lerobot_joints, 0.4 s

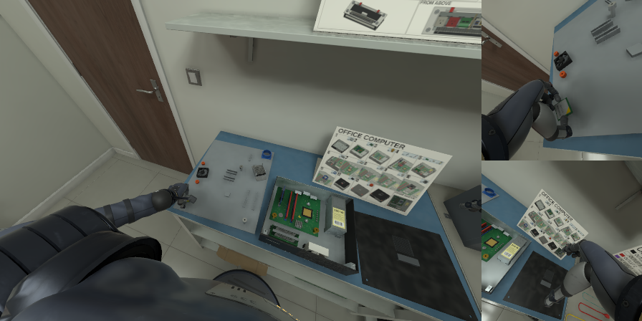R joints 83 101 -73 129 -101 64 -148, 409 -409 374, 0 0 -100, 100 0 0, 96, tips 15 -12 123, 21 106 124, 4 106 125, -13 107 122, -28 104 102. L joints -27 59 -14 113 4 -49 73, 359 403 25, 0 0 -100, -93 -37 0, 20, tips 17 -22 107, 17 -70 108, 6 -44 66, -10 -40 59, -21 -40 54. Torso joints 820. Base. Camera 121 28 728, 60 24 -76, 37 -93 0
{"right_j1.pos": 82.5, "right_j2.pos": 101.4, "right_j3.pos": -73.3, "right_j4.pos": 129.0, "right_j5.pos": -101.4, "right_j6.pos": 64.0, "right_j7.pos": -148.5, "right_grip.pos": 100, "right_thumb_x.pos": 15.0, "right_thumb_y.pos": -12.0, "right_thumb_z.pos": 123.1, "right_index_x.pos": 21.1, "right_index_y.pos": 105.6, "right_index_z.pos": 124.2, "right_middle_x.pos": 4.0, "right_middle_y.pos": 106.3, "right_middle_z.pos": 125.3, "right_ring_x.pos": -12.5, "right_ring_y.pos": 106.7, "right_ring_z.pos": 121.6, "right_little_x.pos": -28.2, "right_little_y.pos": 104.4, "right_little_z.pos": 102.2, "left_j1.pos": -27.2, "left_j2.pos": 58.6, "left_j3.pos": -14.1, "left_j4.pos": 113.4, "left_j5.pos": 3.7, "left_j6.pos": -48.6, "left_j7.pos": 73.1, "left_grip.pos": 20, "left_thumb_x.pos": 17.0, "left_thumb_y.pos": -22.3, "left_thumb_z.pos": 106.6, "left_index_x.pos": 17.2, "left_index_y.pos": -70.0, "left_index_z.pos": 107.9, "left_middle_x.pos": 6.0, "left_middle_y.pos": -43.7, "left_middle_z.pos": 66.1, "left_ring_x.pos": -9.6, "left_ring_y.pos": -39.9, "left_ring_z.pos": 59.1, "left_little_x.pos": -21.3, "left_little_y.pos": -39.9, "left_little_z.pos": 53.6, "t1.pos": 820.1, "forward.pos": 0.0, "left.pos": 0.0, "turn_left.pos": 0.0}

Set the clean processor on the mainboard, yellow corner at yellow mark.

{"right_j1.pos": 82.5, "right_j2.pos": 101.5, "right_j3.pos": -73.3, "right_j4.pos": 129.0, "right_j5.pos": -101.4, "right_j6.pos": 63.9, "right_j7.pos": -148.5, "right_grip.pos": 100, "right_thumb_x.pos": 14.9, "right_thumb_y.pos": -12.0, "right_thumb_z.pos": 123.1, "right_index_x.pos": 21.1, "right_index_y.pos": 105.6, "right_index_z.pos": 124.3, "right_middle_x.pos": 3.9, "right_middle_y.pos": 106.3, "right_middle_z.pos": 125.3, "right_ring_x.pos": -12.6, "right_ring_y.pos": 106.7, "right_ring_z.pos": 121.6, "right_little_x.pos": -28.2, "right_little_y.pos": 104.3, "right_little_z.pos": 102.2, "left_j1.pos": -10.8, "left_j2.pos": 58.8, "left_j3.pos": -26.0, "left_j4.pos": 115.3, "left_j5.pos": 12.9, "left_j6.pos": -49.1, "left_j7.pos": 55.8, "left_grip.pos": 5, "left_thumb_x.pos": 16.6, "left_thumb_y.pos": -24.6, "left_thumb_z.pos": 105.2, "left_index_x.pos": 17.9, "left_index_y.pos": -65.1, "left_index_z.pos": 106.2, "left_middle_x.pos": 6.0, "left_middle_y.pos": -44.7, "left_middle_z.pos": 64.9, "left_ring_x.pos": -10.6, "left_ring_y.pos": -41.6, "left_ring_z.pos": 57.6, "left_little_x.pos": -21.3, "left_little_y.pos": -40.7, "left_little_z.pos": 52.1, "t1.pos": 820.1, "forward.pos": 0.0, "left.pos": 0.0, "turn_left.pos": 0.0}
